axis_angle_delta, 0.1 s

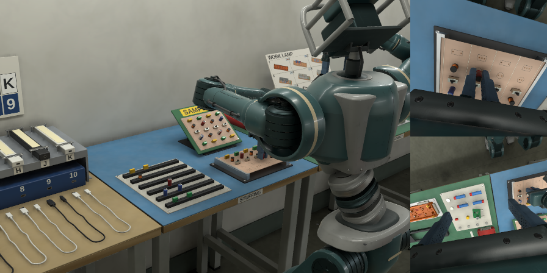R 311 -332 309, 0 0 -100, 0 100 0, 110. L 397 -88 42, 0 1 -100, -1 100 1, 12. Base. Camera -688 1099 732, 71 -60 -37, -64 -77 3

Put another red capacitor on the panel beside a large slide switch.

left position: 0.0 -0.1 -0.6; gripper: 0.9
base: 0.0 0.0 0.0
